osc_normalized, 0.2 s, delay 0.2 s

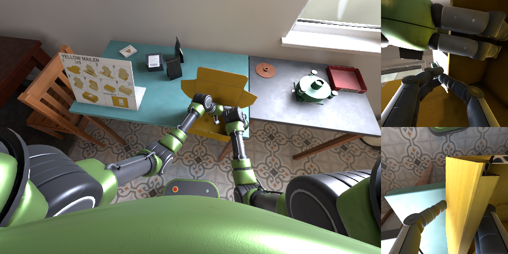R 475 -223 803, 20 8 -98, 11 99 10, 4, tips 0 -2 143, 12 20 146, -12 18 146. L 537 -222 879, 3 -95 -31, 14 31 -94, 0, tips 0 -2 141, 12 -10 147, -12 -10 147. Base. Camera 91 4 1622, 43 2 -90, 5 -100 0

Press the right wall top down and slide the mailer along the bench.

[0.000, 0.000, 0.000, 0.000, 0.000, 0.000, 1.00, 0.000, -0.025, 0.008, 0.000, 0.018, 0.003, 0.000, 0.011, 0.005, -0.002, 0.001, 0.002, 0.000, 0.000, 0.000, 0.41, 0.000, 0.008, -0.002, 0.000, 0.000, 0.000, 0.000, 0.000, 0.000, 0.000, 0.000, 0.000]
